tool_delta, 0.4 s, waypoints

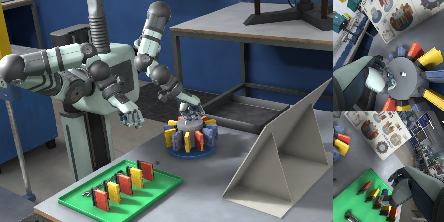R -163 603 1398, 2 100 0, 77 -2 -64, 13, tips 14 21 90, 14 58 91, 5 36 62, -8 34 55. L 30 681 1598, 1 100 1, -100 1 1, 1, tips 15 -31 90, 16 -51 92, 6 -38 53, -8 -36 47. Base. Camera 784, -3 37 93, 100 9 0

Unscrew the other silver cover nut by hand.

R500500500500500500501t500500500i500500501m500500500r500500500 L498498500500500548501t500501500i500499500m500500500r500500500 B500500500
